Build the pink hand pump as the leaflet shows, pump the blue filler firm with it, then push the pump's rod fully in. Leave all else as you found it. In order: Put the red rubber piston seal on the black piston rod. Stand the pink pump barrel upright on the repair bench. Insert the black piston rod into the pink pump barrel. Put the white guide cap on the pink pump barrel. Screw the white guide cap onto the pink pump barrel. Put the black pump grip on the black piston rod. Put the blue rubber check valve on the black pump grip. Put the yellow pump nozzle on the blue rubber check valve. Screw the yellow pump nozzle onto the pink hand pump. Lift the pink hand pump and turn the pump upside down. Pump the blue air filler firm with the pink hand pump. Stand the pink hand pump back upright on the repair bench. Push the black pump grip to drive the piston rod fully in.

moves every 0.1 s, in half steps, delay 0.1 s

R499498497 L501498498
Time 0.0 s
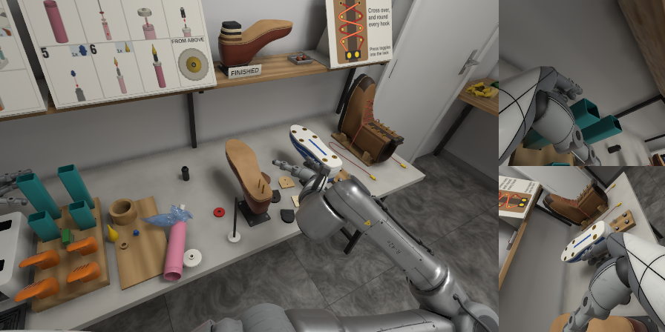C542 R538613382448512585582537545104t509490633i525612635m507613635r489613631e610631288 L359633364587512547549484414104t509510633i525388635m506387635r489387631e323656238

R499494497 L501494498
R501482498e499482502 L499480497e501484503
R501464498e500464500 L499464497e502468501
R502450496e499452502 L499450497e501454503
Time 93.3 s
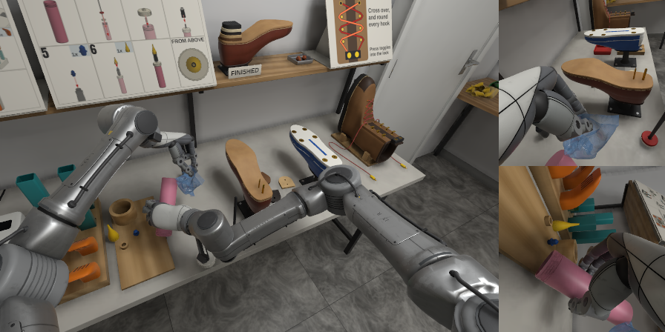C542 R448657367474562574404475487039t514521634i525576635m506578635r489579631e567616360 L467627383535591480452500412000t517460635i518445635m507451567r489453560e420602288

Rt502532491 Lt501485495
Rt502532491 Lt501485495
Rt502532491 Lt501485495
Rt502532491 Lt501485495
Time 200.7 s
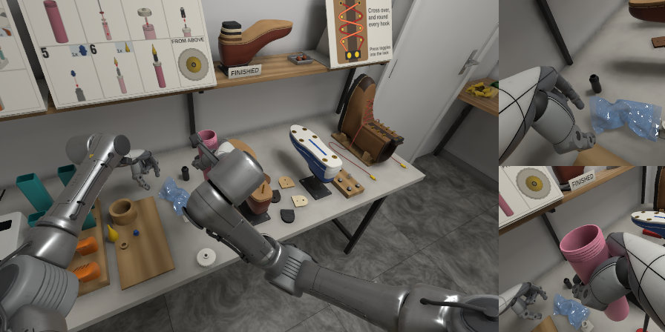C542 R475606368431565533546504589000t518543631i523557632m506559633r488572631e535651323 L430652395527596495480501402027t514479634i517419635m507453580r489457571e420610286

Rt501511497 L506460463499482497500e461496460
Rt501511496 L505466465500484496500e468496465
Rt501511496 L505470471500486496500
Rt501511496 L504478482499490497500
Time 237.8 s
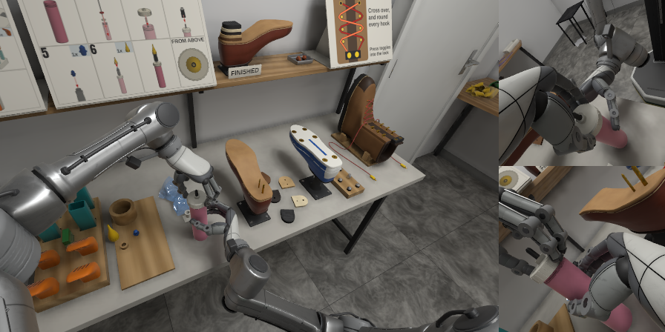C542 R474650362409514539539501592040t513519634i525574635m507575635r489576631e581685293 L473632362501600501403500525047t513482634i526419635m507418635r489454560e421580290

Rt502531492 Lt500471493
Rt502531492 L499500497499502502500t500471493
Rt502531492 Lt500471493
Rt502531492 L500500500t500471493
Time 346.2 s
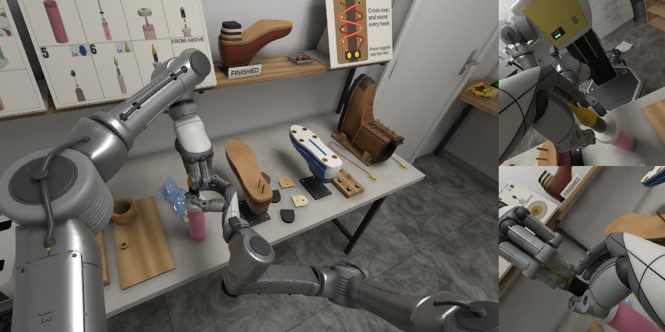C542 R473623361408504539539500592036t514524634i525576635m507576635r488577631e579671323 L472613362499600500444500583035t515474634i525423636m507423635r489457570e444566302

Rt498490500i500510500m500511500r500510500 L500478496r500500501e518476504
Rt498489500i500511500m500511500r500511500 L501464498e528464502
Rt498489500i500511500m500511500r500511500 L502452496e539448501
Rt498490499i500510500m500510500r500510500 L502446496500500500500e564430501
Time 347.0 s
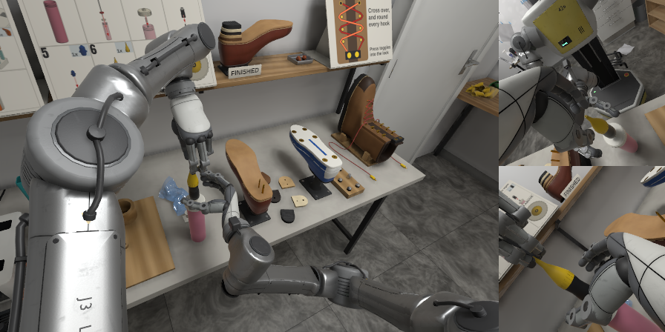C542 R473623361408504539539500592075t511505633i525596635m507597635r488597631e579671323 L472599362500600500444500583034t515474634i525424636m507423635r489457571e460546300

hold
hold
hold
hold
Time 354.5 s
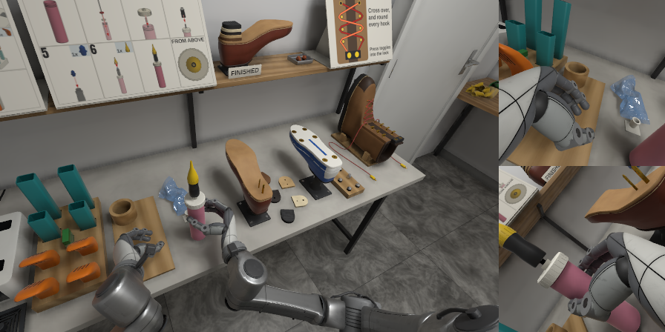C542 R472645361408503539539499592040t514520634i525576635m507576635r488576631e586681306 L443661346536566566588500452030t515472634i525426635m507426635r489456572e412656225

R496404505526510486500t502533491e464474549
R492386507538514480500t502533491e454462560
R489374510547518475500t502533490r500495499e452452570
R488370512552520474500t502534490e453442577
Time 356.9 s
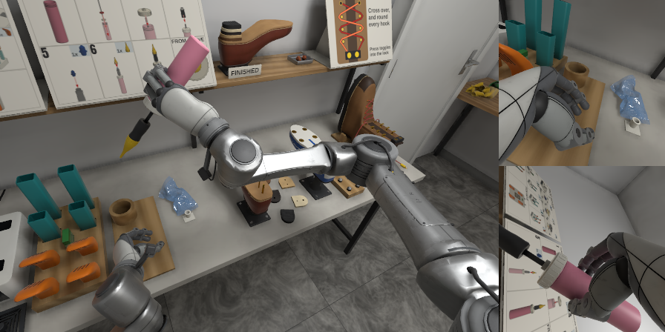C542 R459564379463499593426440470040t514520634i525575635m507576635r489576631e579594365 L443661346536566566588500452030t515472634i525426635m507426635r489456572e412656225

R504532495523502447500t502534490e529424500
R505532494519502449500t502534491m499490498e520426496
R505534494518502451500t502534491e512432493
R504532495516502457500t502534490
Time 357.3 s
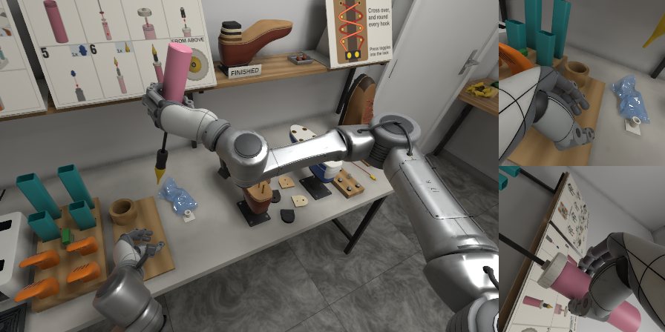C542 R460571378464497593409477465040t514520634i525575635m507576636r489576631e584580365 L443661346536566566588500452030t515472634i525426635m507426635r489456572e412656224

R504536495512502466500t502533491
R502536496508500477500t502533491
R502534496503500488500t502533491m500490497
R503530499t502534491
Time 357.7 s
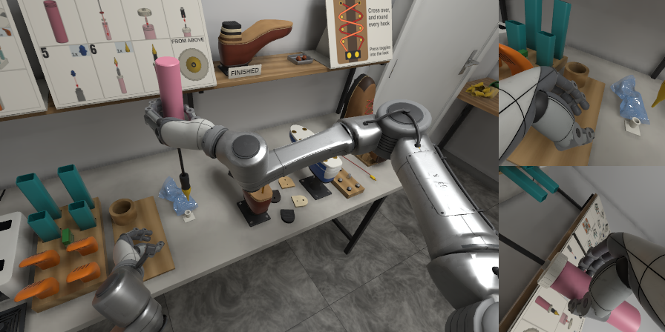C542 R460579378464496593407501464040t514520634i525575635m506576636r489576631e585571364 L443661346536566566588500452030t515472634i525426635m507426635r489456572e411656225

R504520497t502534491
R504510497500500500500t501533491
R502502496t501533491
Rt501534490
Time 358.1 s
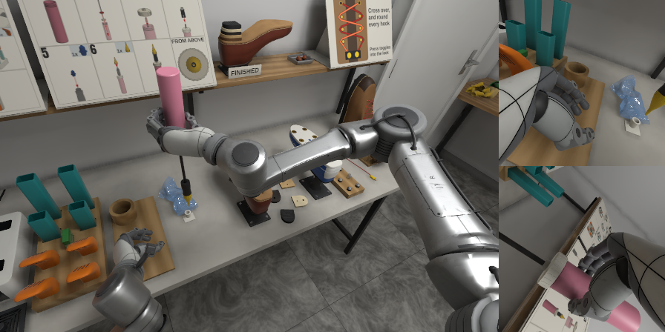C542 R460583378465496593407501465040t514520634i525575635m507576636r489576631e584574364 L443661346536566566588500452030t515472634i525426635m507426635r489456572e411656225

Rt501534490
Rt501534490
Rt501533491
Rt501533491
R503500499t501534491
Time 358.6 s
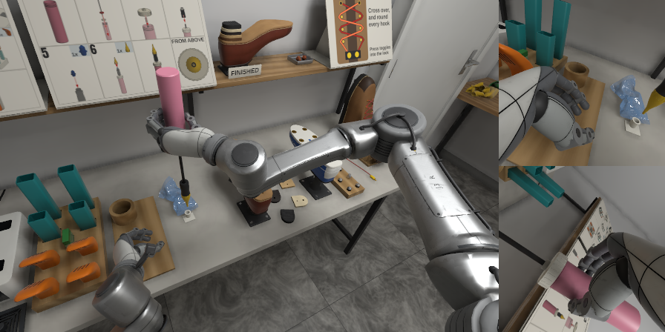C542 R460583378465496593407501465040t514520634i525575635m507576636r489576631e584574364 L443661346536566566588500452030t515472634i525426635m507426635r489456572e411656225

R503502499t501534490
R502508501497500501500t501534490
R502512501t501533490
R503514499t501533491
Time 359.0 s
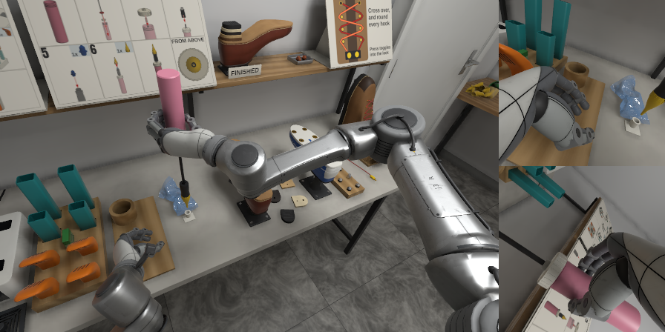C542 R460584378465497593407501465040t514520634i525575635m507576636r489576631e584575365 L443661346536566566588500452030t515472634i525426635m507426635r489456572e411656225

R503514499t501533491e497506501
R503510499t501533491e496506500
R501504498t501533491
R503502499498500499500t501533491
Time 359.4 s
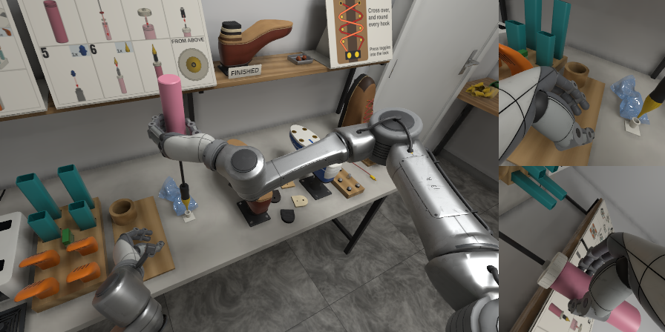C542 R460587378465497593407501465040t514520634i525575635m507576636r489576631e584577365 L443661346536566566588500452030t515472634i525426635m507426635r489456572e412656224

Rt501533490
Rt501533490
Rt501533491
Rt501533491
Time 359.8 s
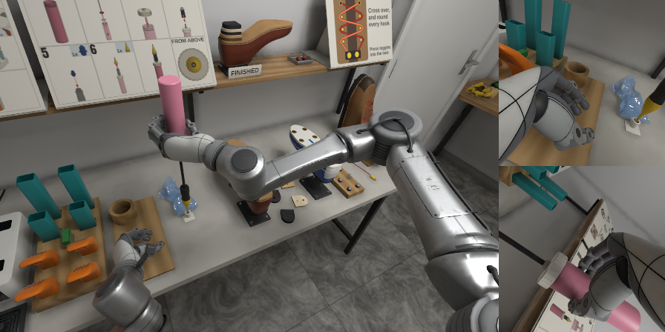C542 R460588378464498593407501464040t514520634i525575635m507576636r489576631e584577365 L443661346536566566588500452030t515472634i525426635m507426635r489456572e412656224

R501498498t501533491
Rt501533490
Rt501533490
Rt501533490
R504500497t501533491
R504502497t501533491
R501506498t501533491
R501512498t501533490
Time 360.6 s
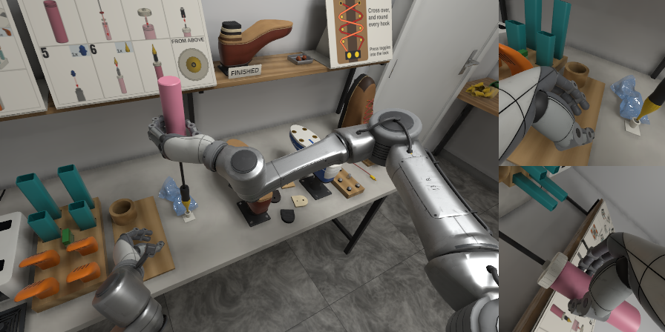C542 R460588378464498593407501464040t514520634i525576635m507576636r489576631e584577365 L443661346536566566588500452030t515472634i525426635m507426635r489456572e412656224

R501518498t501533490
R504522497t501533490
R504532497t501533490
R501542498t501533490
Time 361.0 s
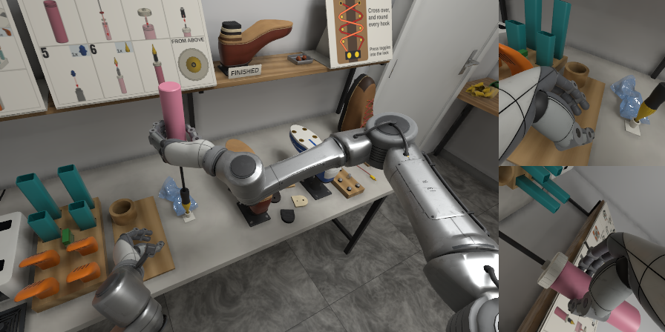C542 R460593378465498593406501465040t514520634i525576635m507576636r489576631e584582365 L443661346536566566588500452030t515472634i525426635m507426635r489456572e412656224

R501558498t501533490e493542501
R503572499t501533491e495550502
R503582499t501533491e494564499
R501584498t501533490e495566497
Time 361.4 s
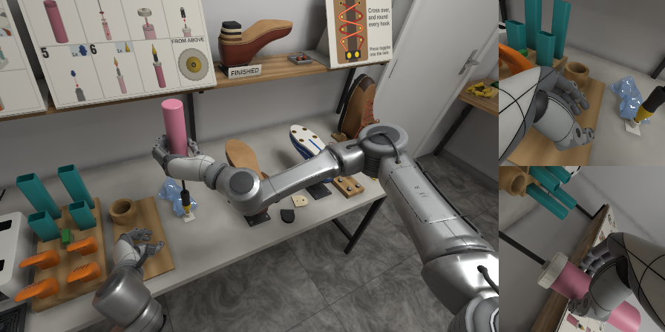C542 R460604378465498593406500465040t514520634i525576635m507576636r489576631e583589366 L443661346536566566588500452030t515472634i525426635m507426635r489456572e412656225

R501582498t501533490e495562496
R503580499t501533490e496560494
R503566499t501533490e496550494
R503546499t501533490e498534495
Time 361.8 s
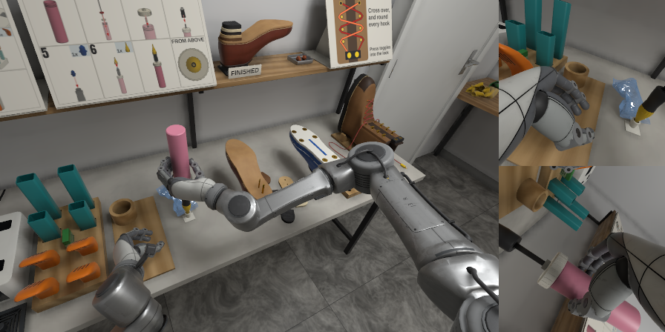C542 R460621378465498593406501465040t514520634i525576635m507576636r489576631e582602365 L443662346536566566588500452030t515472634i525426635m507426635r489456572e412656225

R501524498t501533490
R501508498t501533490
Rt501533490
Rt501533490
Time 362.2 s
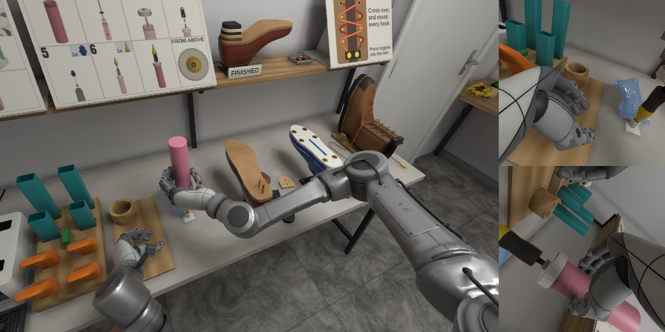C542 R460628378464498593407501464040t514520634i525576635m507576636r489576631e582606364 L443661346536566566588500452030t515472634i525426635m507426635r489456572e412656224

Rt501533490
Rt501533490
R504494497t501533490
R504484497t501533490
R503468499t501533490
R503446499t501533490
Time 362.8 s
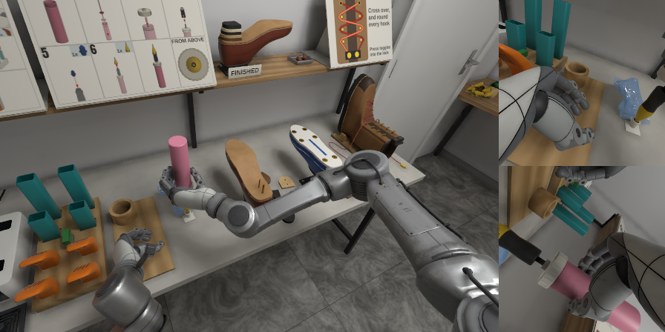C542 R460627378464498593407501464040t514520634i525576635m507576636r489576631e582606364 L443661346536566566588500452030t515472634i525426635m507426635r489456572e412656224

R502432496t501533490m499490496r500495499e504456506
R502424496t501533490e504444506
R503422499t501533491e500442504
R503420499t501533491m500490497e503446504
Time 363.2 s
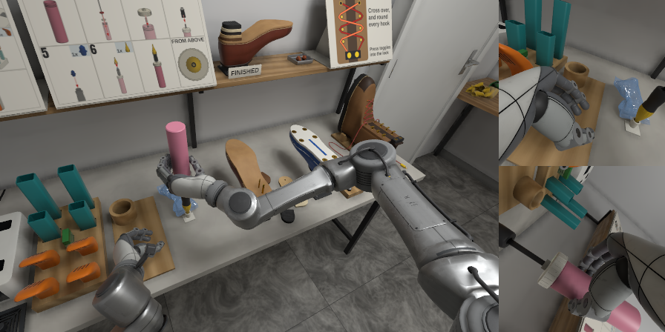C542 R460615378464498593407501464040t514520634i525576635m506576635r489576631e583597365 L443661346536566566588500452030t515472634i525426635m507426635r489456572e412656225

R504424497t501533491e505450503
R504430497t501533491e503454499
R504444497t501533491e503466499
R503478499t501533491e500488500
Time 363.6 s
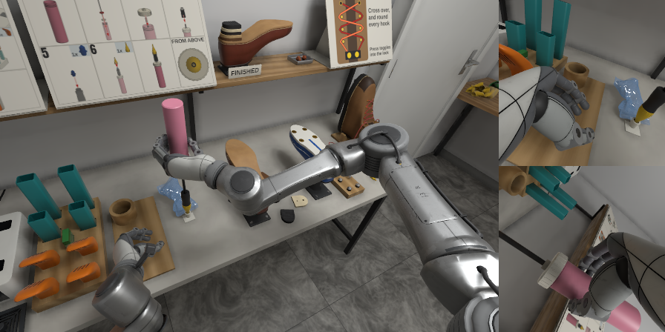C542 R460600378464498593407501464040t514520634i525576635m506576635r489576631e583586365 L443661346536566566588500452030t515472634i525426635m507426635r489456572e411656225

R503514499t500533491e499510502
R501550498t500533491e495538502
R501576498t500533491e494560499
R502586501t500533490e496572498
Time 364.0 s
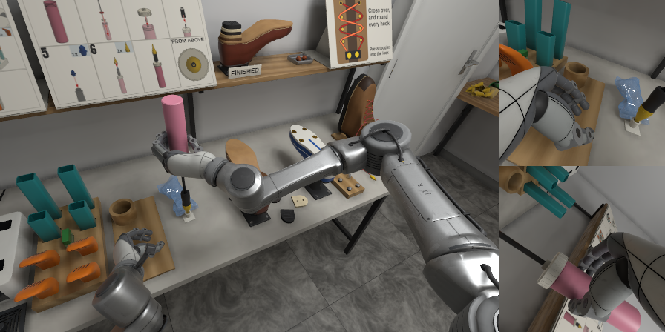C542 R460601378464498593407501464040t514520634i525575635m506576635r489576631e583587366 L443661346536566566588500452030t515472634i525426635m507426635r489456572e412655224

R502586501t500533490e497568496
R504588497t500533491e498564495
R502580496t500533491e494558493
R501560498t500533491e496544494
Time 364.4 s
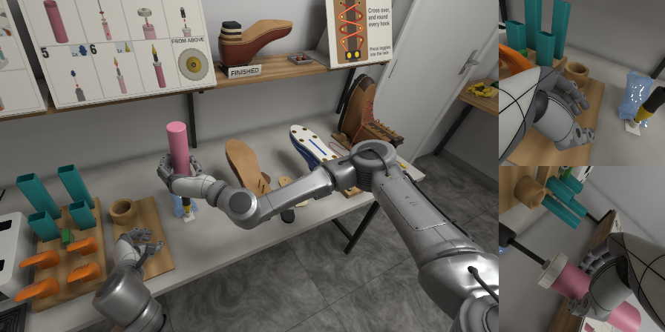C542 R460619378464498593407501464040t514520634i525576635m506576635r489576631e582600365 L443661346536566566588500452030t515472634i525426635m507426635r489456572e412656225

R503538499t500533491
R503516499t500533491
Rt500533491
Rt500533491
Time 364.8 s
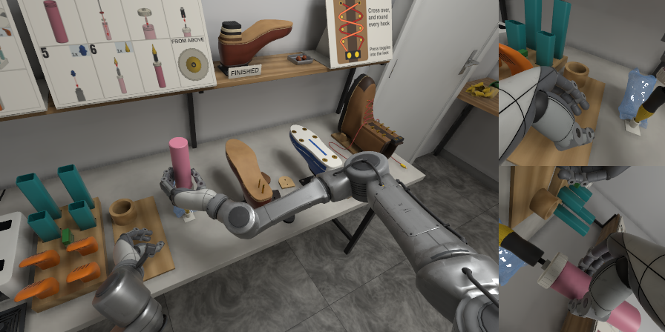C542 R460629378464498593407501464040t514520634i525576635m506576635r489576631e582607364 L443662346536566566588500452030t515472634i525426635m507426635r489456572e412656225

Rt500533490
Rt500533490
Rt500533491
R503490499t500533491
R501478498t500533491
R501456498t500533490
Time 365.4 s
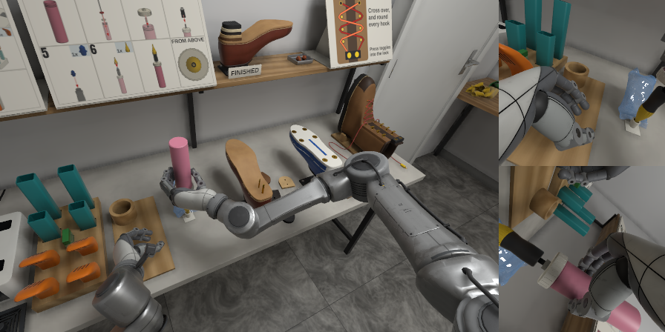C542 R460628378464498593407501464040t514520634i525576635m506576635r489576631e582607364 L443661346536566566588500452030t515472634i525426635m507426635r489456572e412656225

R502436496t500533490e499456506
R504424497t500533491e499446506
R502422496t500533491e500450504
R501422498t500533491e501450503
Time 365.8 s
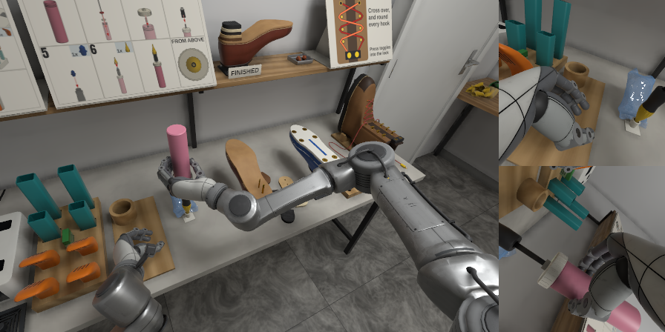C542 R460615378465498593406501465040t514520634i525576635m506576635r489576631e583596365 L443661346536566566588500452030t515472634i525426635m507426635r489456572e411656225

R501422498t500533490e501446503
R503426499t500533490e504446502
R504434497t500533491e504454500
R501456498t500533491
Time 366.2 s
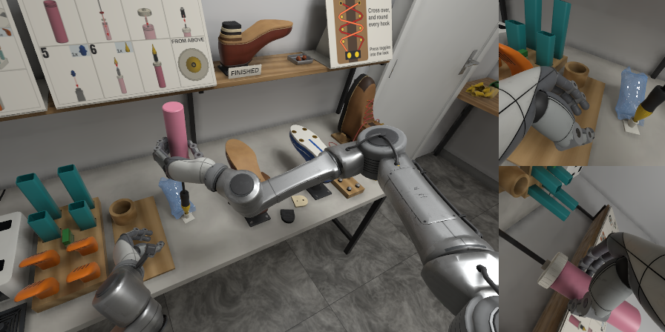C542 R460602378464498593407501464040t514520634i525576635m506576635r489576631e583587366 L443662346536566566588500452030t515472634i525426635m507426635r489456572e412656224

R501490498t500533491
R503530499t500533490
R503564499t500533490
R503584499t500533490e494566499
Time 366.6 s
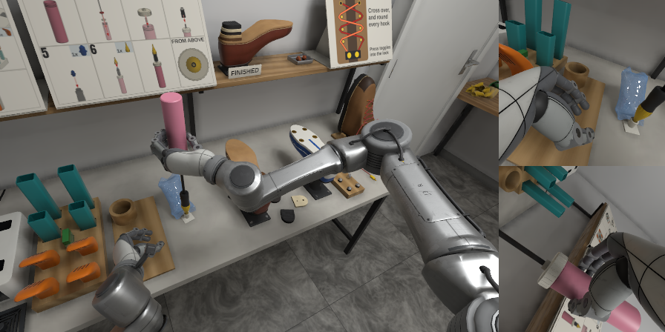C542 R460599378464498593407501464040t514520634i525576635m506576635r489576631e583586365 L443661346536566566588500452030t515472634i525426635m507426635r489456572e412656225

R503588499t500533491e495562497
R503588499t500533491e495562496
R503588499t500533491e496564494
R501570498t499533490
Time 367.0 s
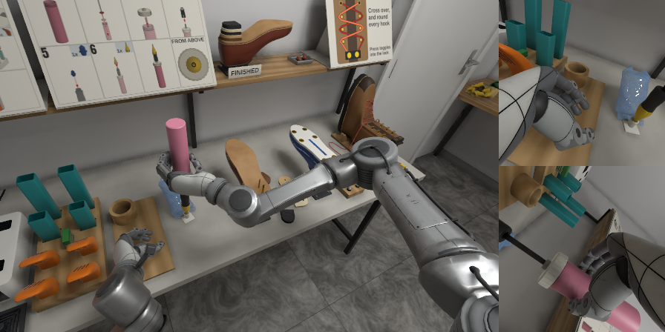C542 R460617378465498593406500465040t514520634i525576635m506576635r489576631e582598365 L443662346536566566588500452030t515472634i525426635m507426635r489456572e412656225

R503550499t499533490
R503526499t499533491
Rt499533491
Rt499533491
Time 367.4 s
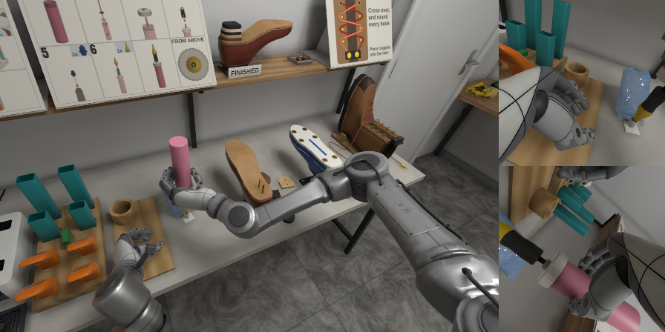C542 R460629378464498593407500464040t514520634i525576635m506576635r489576631e582607364 L443661346536566566588500452030t515472634i525426635m507426635r489456572e412656225

Rt499533490
R501498498t499533490
R501492498t499533490
R503480499t499533491
R503460499t499533491
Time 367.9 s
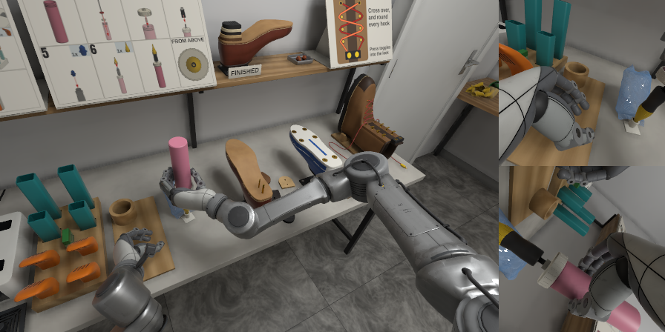C542 R460628378464498593407501464040t514520634i525576635m506576635r489576631e582607364 L443661346536566566588500452030t515472634i525426635m507426635r489456572e412656225

R502440496t499533490e497460505
R500426496t499533490r499496499e499448506
R500422496t499533490e502448505
R501422498t499533490e498448504
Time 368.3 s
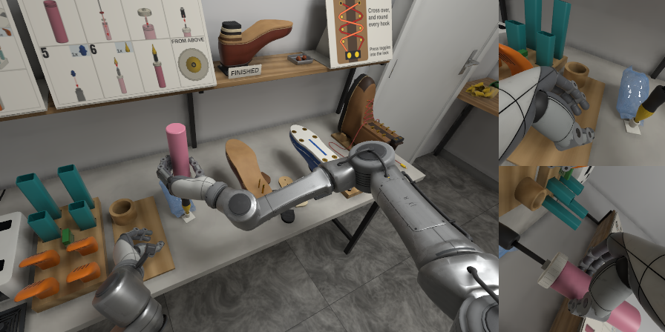C542 R460616378464498593407501464040t514520634i525576635m506576635r488576631e582599365 L443661346536566566588500452030t515472634i525426635m507426635r489456572e412656225

R501422498t499533491e501446503
R501424498t499533491e500446500
R502432496t499533490e503452499
R502450496t499533490 Le499492502
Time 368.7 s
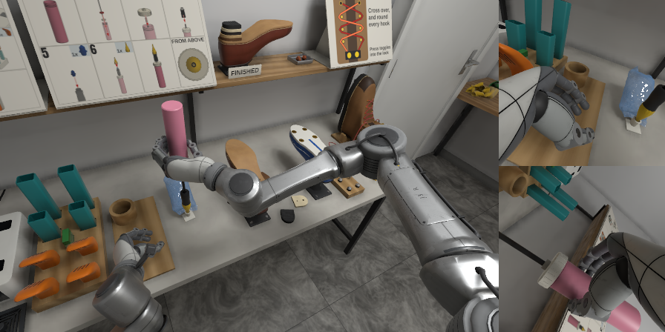C542 R460599378464498593407501464040t514520634i525576635m506576635r488576631e583585365 L443661346536566566588500452030t515472634i525426635m507426635r489456572e411657225

R504484497t499533490
R503520499t499533490
R503562499t499533490
R502580501t499533490
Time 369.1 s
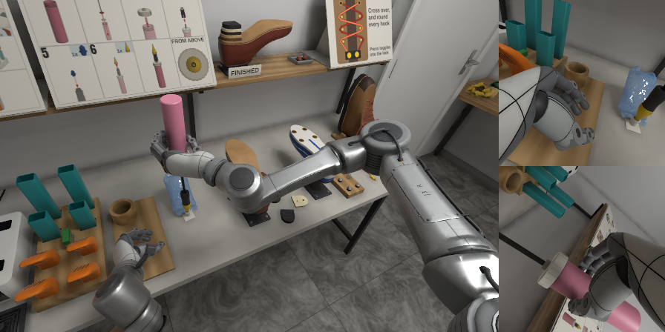C542 R460600377464498593407501464040t514520634i525576635m506576635r488576631e583585365 L443661346536566566588500452030t515472634i525426635m507426635r489456572e411655225

R503588499t498533490
R503588499t498533490e495564496
R501588498t498533490r501496499e496564494
R501574498t498533490e494554493
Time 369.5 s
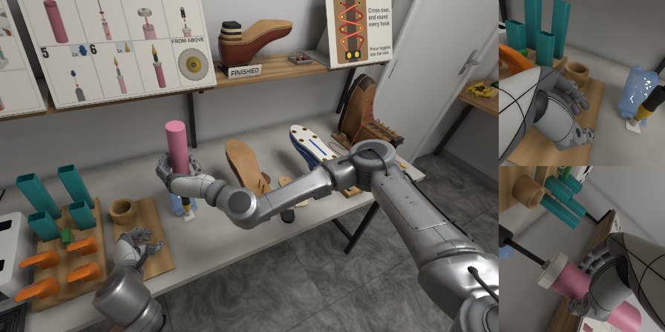C542 R460618378464498593407501464040t514520634i525576635m506576635r488577631e582598365 L443661346536566566588500452030t515472634i525426635m507426635r489456572e411656225

R501554498t498533490e496540494
R503530499t498533490e495522496
R504512497t498533490
Rt498533490
